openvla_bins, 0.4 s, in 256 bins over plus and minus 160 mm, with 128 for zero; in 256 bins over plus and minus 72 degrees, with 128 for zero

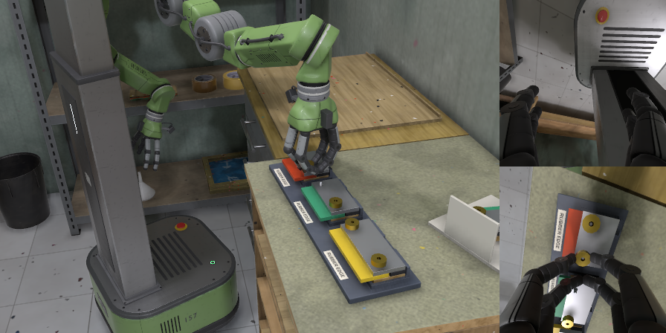R 126 -3 1070, 5 86 51, 88 -28 39, 17, tips 18 -16 147, 18 17 147, -18 6 143, -18 -7 143. L -382 -28 1902, -31 91 27, 53 41 -75, 126, tips 18 74 147, 18 -74 147, -18 -74 147, -18 74 147. Base. Camera 1465, -5 -86 -50

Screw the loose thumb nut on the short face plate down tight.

116 128 129 132 202 171 5 128 128 128 128 128 128 128 128 128 128 128 128 128 128 128 128 128 128 255 128 128 128 128 128 128 128 128 128 128 128 128 128 128 128
